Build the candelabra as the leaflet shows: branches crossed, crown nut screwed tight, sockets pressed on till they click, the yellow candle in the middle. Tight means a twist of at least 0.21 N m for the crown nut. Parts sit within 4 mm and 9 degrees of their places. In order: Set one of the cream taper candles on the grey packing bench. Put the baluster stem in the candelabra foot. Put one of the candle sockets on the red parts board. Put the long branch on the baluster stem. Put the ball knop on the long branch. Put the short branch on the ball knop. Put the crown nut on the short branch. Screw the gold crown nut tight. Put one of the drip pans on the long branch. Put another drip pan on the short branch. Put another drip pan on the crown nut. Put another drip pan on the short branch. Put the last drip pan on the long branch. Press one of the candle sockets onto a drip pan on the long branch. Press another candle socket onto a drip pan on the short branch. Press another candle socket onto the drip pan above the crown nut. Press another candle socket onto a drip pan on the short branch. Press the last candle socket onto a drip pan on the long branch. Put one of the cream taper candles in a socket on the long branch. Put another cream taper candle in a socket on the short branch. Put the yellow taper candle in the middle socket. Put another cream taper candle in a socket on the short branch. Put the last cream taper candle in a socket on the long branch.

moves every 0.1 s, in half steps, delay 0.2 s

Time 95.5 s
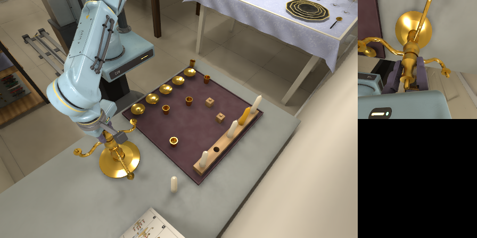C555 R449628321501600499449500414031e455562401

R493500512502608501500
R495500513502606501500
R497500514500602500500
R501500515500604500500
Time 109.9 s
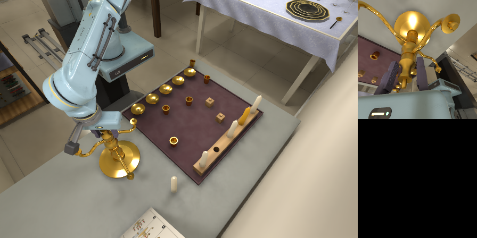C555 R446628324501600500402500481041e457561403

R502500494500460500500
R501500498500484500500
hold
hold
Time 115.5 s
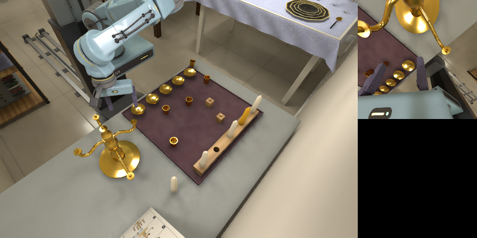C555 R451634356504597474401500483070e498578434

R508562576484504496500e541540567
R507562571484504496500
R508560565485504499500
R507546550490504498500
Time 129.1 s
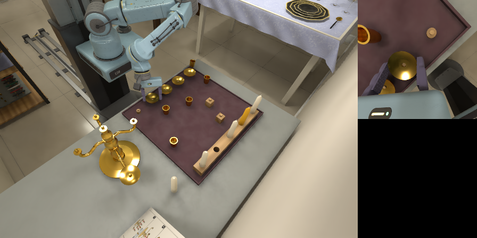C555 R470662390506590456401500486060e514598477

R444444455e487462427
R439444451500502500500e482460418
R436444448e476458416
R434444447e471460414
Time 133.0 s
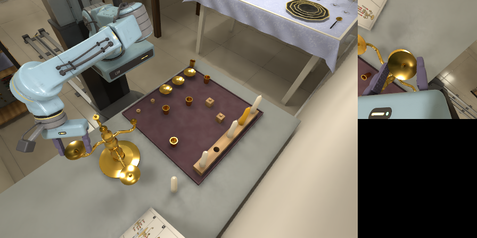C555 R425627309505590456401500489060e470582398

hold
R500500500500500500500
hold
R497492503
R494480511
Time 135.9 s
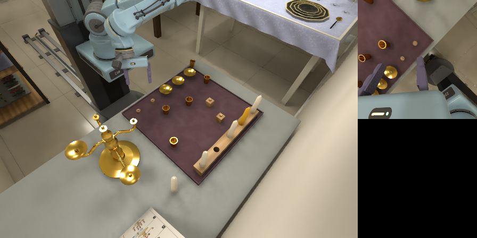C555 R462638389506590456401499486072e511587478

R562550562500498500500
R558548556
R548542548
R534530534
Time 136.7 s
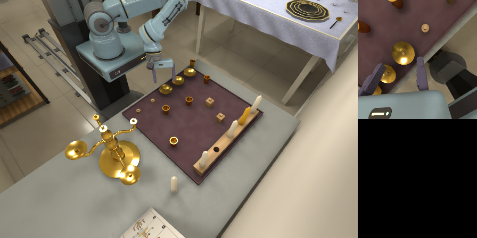C555 R482656410506590457401500485072e509600507

hold
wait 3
R503514493
R505528487
R504534482
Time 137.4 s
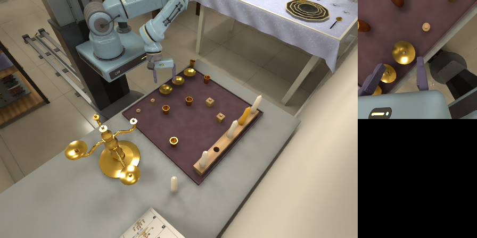C555 R482656409507590457401500485072e509600506

R502532484
R501530485e508526478
R504524489500498500493e506524483
R506514496
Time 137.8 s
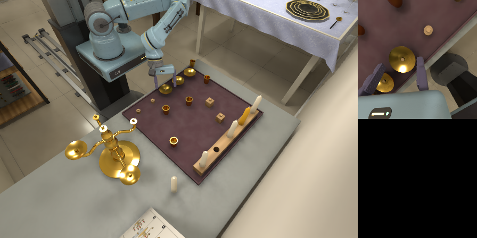C555 R483663406506590457401500485072e511605502

R506504500500500500460
R506500500500500500460
R503500499500500500460
R500500500501500498490
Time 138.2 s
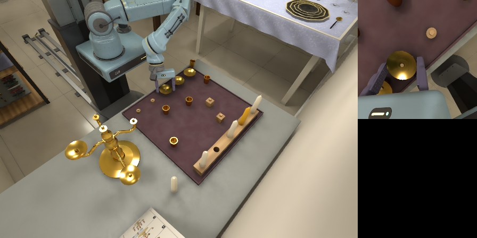C555 R484666405507590457401500484061e511607502

R500500500500500500490
R500500500500500500490
hold
hold
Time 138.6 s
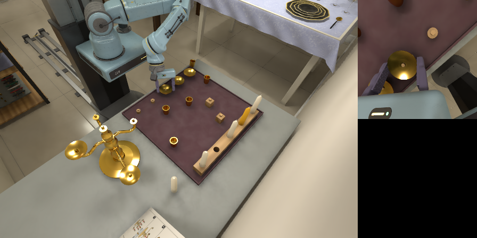C555 R484666405507590457401500484060e512607501

hold
R501480498
R497460492
R485446471e503464469
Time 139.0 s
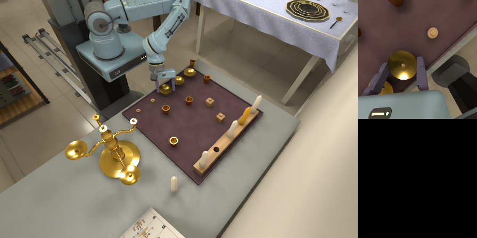C555 R485664405507590457401500484060e511605501

R474438445e508462434
R467436430500498500500e507456413
R461434423e504454405
R461432421500498500500e496452402
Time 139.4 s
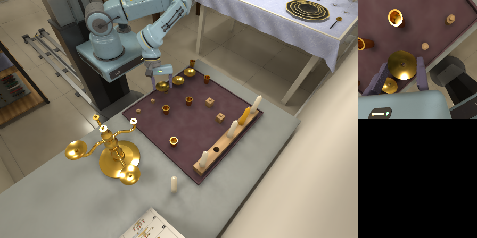C555 R479651394507590457401500483060e512596489

R461434421500496500500e490452407
R460434419e484454406
R460436419500498500500e477456408
R458438418500496500500e473456408
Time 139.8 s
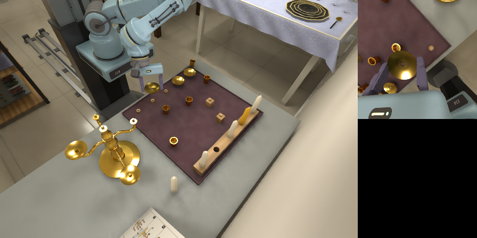C555 R470636377508590457402500481060e510586468

R457442415e468462409
R458446414498498499500
R458450414498498499500
R457454411500496500500
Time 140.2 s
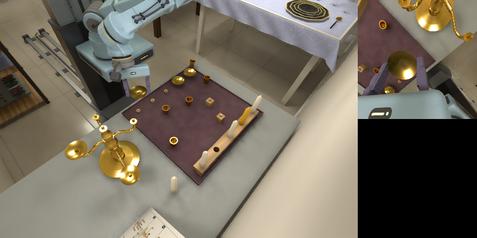C555 R461623358509590457402500479060e503577447

R456458408e450480411
R455462410500498500500e447488414
R460468419e447488424
R468476437498498499500e457492443
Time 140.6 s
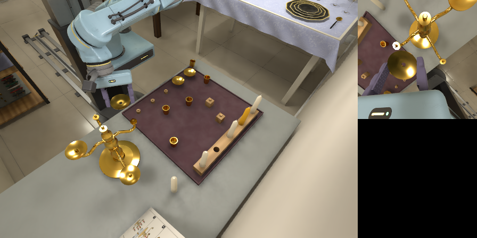C555 R451614339510590458403500477060e491572428

R480486458
R492496482
hold
R502500501
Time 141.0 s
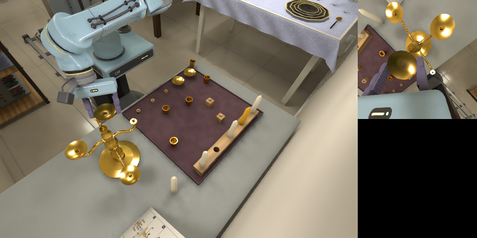C555 R446610329510590457403500476060e484571419

hold
hold
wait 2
R494502483
R490504469
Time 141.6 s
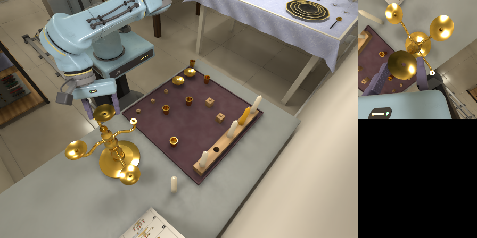C555 R446610329510590457403500476060e484571419

R489510466499500502500
R492512476
R495514485
R498516495
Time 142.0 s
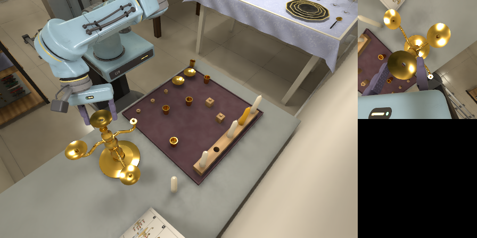C555 R444612323510590457403499476060e481573414

R502516501
R500518500
R500518500
R500514500
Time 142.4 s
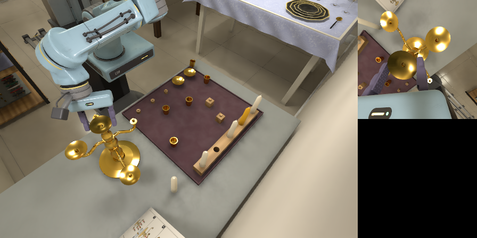C555 R444615322510590457403499476060e482575413

R500508500
hold
hold
R500502500502500501515
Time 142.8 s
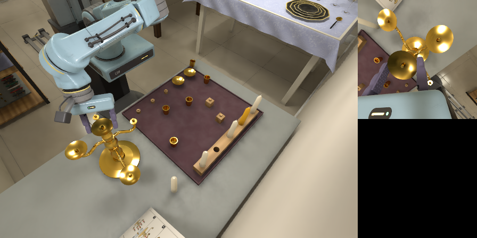C555 R444618322510590457403499476060e482575413

hold
hold
hold
R497492503
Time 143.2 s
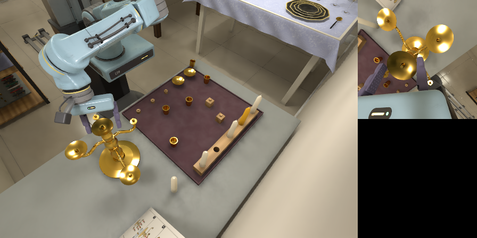C555 R444618322510590457403499476072e482575413

R492478510
R493464523e503482516
R501456537
R509466540500496500500
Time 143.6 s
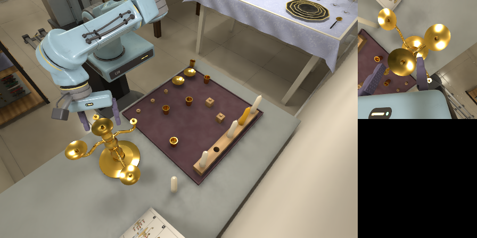C555 R443613324510590457403499476072e482573414

R510486531500492500500
R517506530500486500500
R528520540500480500500
R538530557500476500500
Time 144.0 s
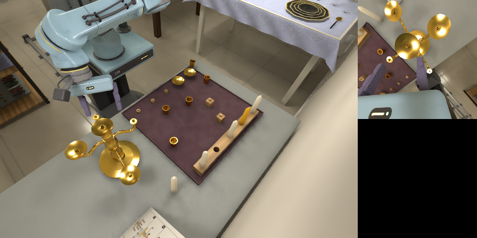C555 R445610332513590458405499470072e485569421

R548540572500472500500e541508556
R555544581500470500500e543512561
R558548584502468501500e540510564
R556548583502468501500e535508565
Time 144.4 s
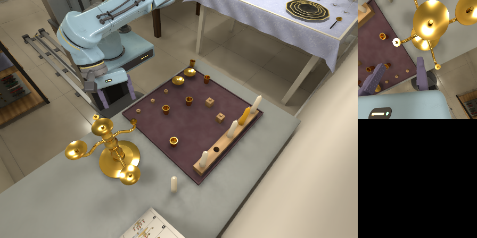C555 R456618347521590461413499451072e493570433

R556548583502468501500e533510566
R557548586503468499500e530512567
R555546585501468498500e526514567
R555546585500468500500e523514569
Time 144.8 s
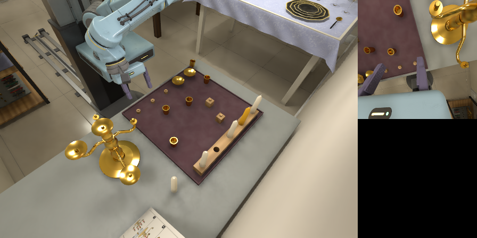C555 R468629365530590468428499431072e500572448

R556546583502468501500e521516568
R555548585502468501500e521518570
R555548585501468498500e518520571
R555546585501468498500e514520571
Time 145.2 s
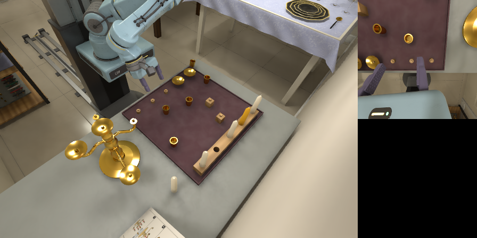C555 R481639384536590476447499415072e506576463

R555548585502468501500e511522573
R554546584502468501500e509522572
R551544579500470500500e505524570
R543538568500476500500e500520558
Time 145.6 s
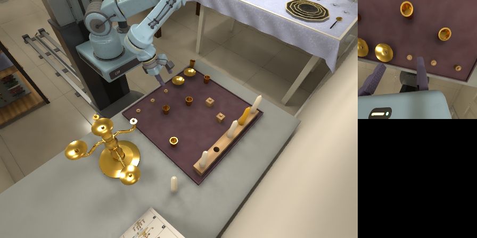C555 R493649403541590486469500405072e508581480

R531526548503482499500e500512539
R516514525503490499500
R507506511500496500500
hold
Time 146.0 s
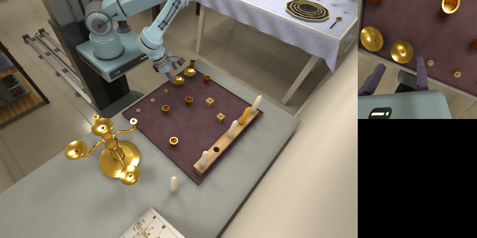C555 R500656414543590492482500402072e509585489

hold
hold
hold
hold
hold
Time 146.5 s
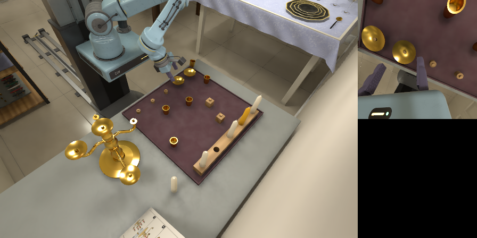C555 R501656414543590492483500402072e509585490

R507512498
R514526497
R519534496
R519534496
R514530497
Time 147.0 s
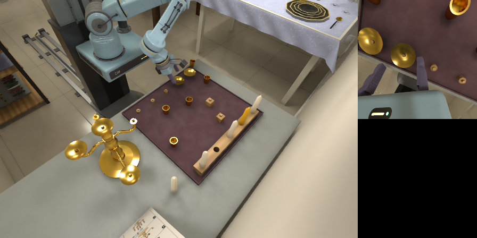C555 R503660413543590492483500402072e510588489

R511524498500500500493
R507514503
R502504505500500500460
R500500506500500500460
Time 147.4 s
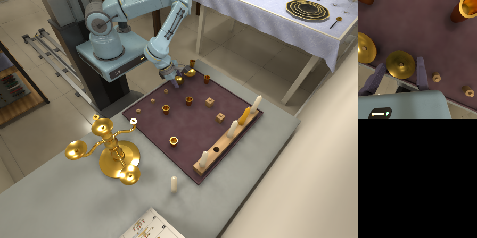C555 R506666413543590492483500402065e511591489

R501500503500500500460
R499500502500500500490
R500500500500500500490
R500500500500500500490
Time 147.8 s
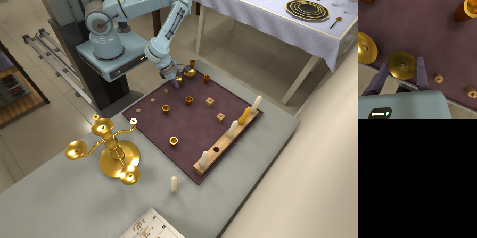C555 R506666414543590492483500402060e511591490

hold
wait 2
R500482500e497494503
R497466497
R495464490500502500500
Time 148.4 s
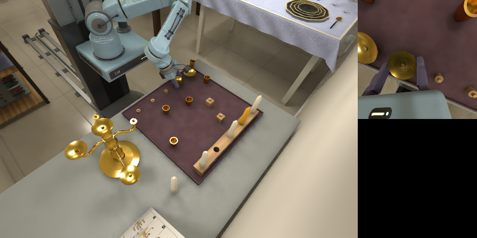C555 R506665414543590492483500402060e511591490

R492470482500504500500
R483472470500510500500
R475470458500514500500
R468460439500520500500e498480450
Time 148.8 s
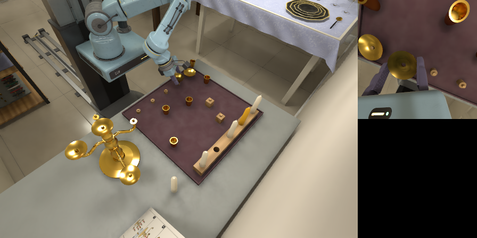C555 R504658411543590491480500402060e509586487

R461452428500524500500e497478441
R455448421500526500500e492474435
R456448419500526500500e489472434
R456448419500528500500e486474435
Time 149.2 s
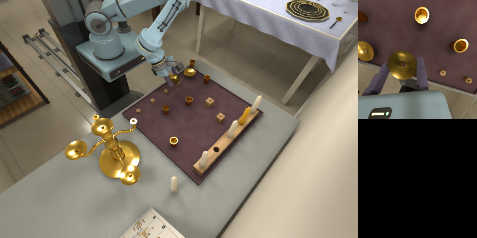C555 R496648397541590485465500406060e508580475

R454450418500530500500e485478437
R452452418500532500500e485482437
R453454416498534499500e484486436
R455456417498530499500
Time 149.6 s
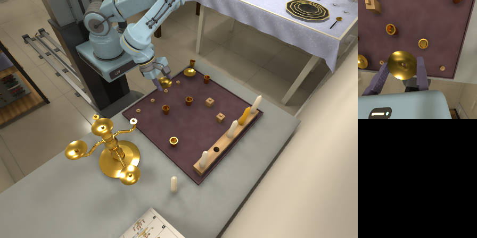C555 R486637379537590477445500416060e505575460

R454460418499524502500
R451462415499524502500
R451464415500524500500e472494427
R454468418498522499500e473502430
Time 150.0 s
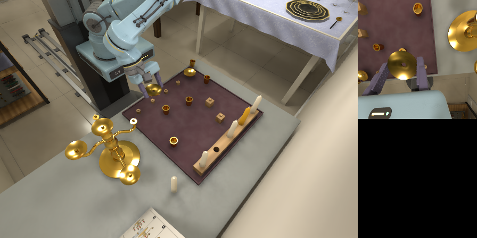C555 R475628361530590469428500430060e499572445

R456474424498522499500e472502438
R467480440500518500500e475500452
R478488462500512500500e485500471
R489494483
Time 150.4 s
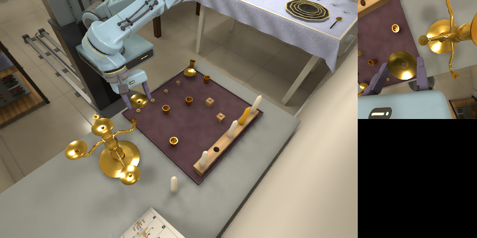C555 R465621343525590464417500444060e493572432

hold
hold
hold
hold
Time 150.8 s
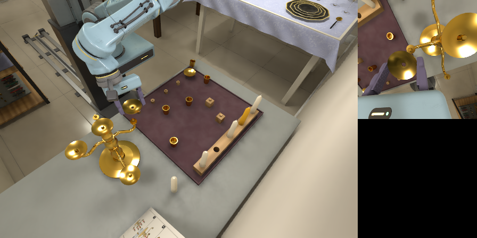C555 R463620340523590463415500447060e492572430

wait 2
R502502484
R502504467
R501508464498500499500
R502510473
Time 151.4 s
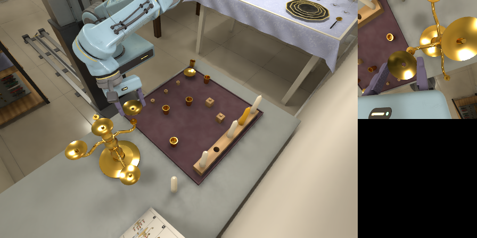C555 R463621337523590463415500447060e491573427

R501514485
R500516494
R498518499
R498518499
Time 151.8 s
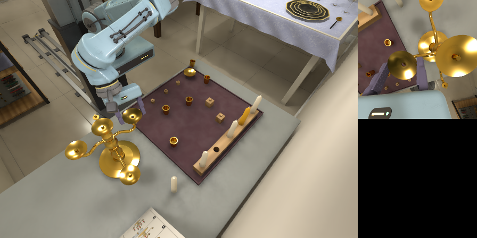C555 R464623333523590462415500447060e490575424

R500518500
R500514500
R500508500
hold
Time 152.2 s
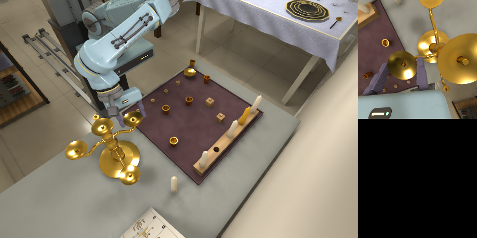C555 R463627333524590462415500447060e491577423

R500504500499500502500
hold
R500504500499500502514
hold
hold
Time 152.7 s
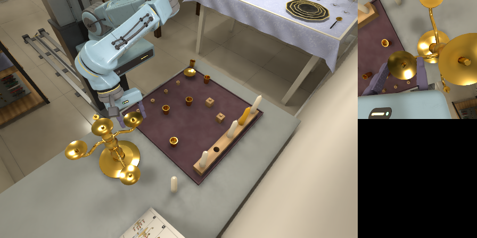C555 R463627333523589462415499447060e491577423

hold
R499498502
R494486504
R488472510e496486505
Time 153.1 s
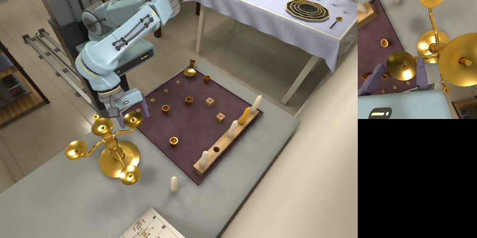C555 R463628332523590462415499447072e491577423

R489458524e497476518
R495454537e501470530
R506470541501494498500
R514490542501490498500
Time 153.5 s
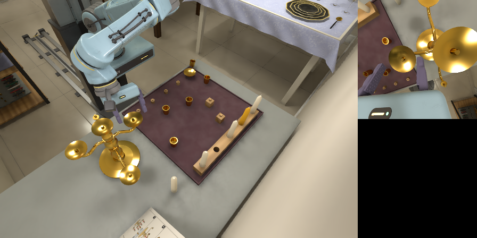C555 R461621336523589462416499447072e491572428

R529510554501484498500
R542520569498480499500e529500560
R550528583499478497500e533504570
R551530586499478497500e530504573
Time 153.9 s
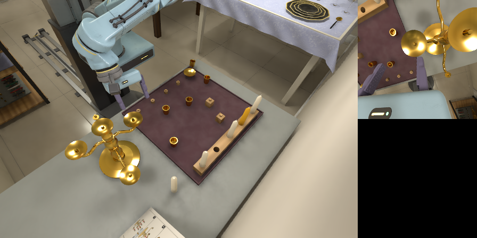C555 R466620348528589464421500439072e495570438

R552530588499478497500e527504576
R552532588501478498500e524504578
R550534587501476498500e520506576
R549534585499476497500e517510575
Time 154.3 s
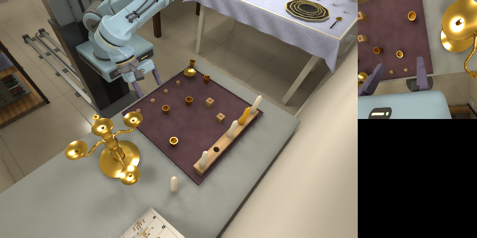C555 R478626366535588468432500426072e501571455

R549536585499478497500e514512576
R550538587499478497500e513512580
R551538586499478497500e510514576
R549540585501478498500e506518575
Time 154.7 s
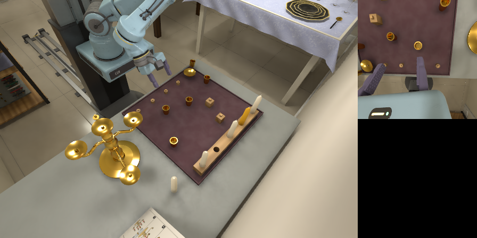C555 R489634386542587474446500416072e505573472

R549542585501476498500e504520574
R549542585499476497500e501522575
R547542584499478497500e498522574
R546544582499480497500e495524571
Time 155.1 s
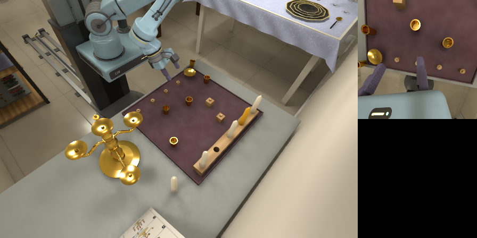C555 R500643404547586481462500407072e506578489

R547542580499478497500e493524570
R541538573501480498500e492524561
R529528554501486498500
R519520535501492498500
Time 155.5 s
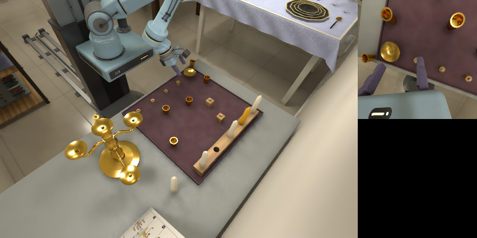C555 R511652422551585488478500403072e505583504

R511510517500496500500
R502502505500498500500
R500500500
hold
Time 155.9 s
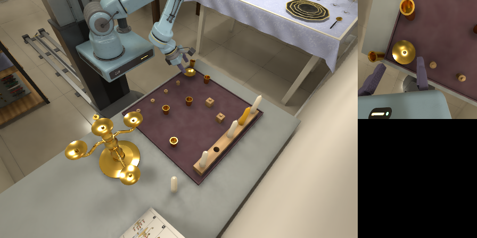C555 R514656429552585491483500401072e504585508

hold
hold
hold
R509512499
R517524496
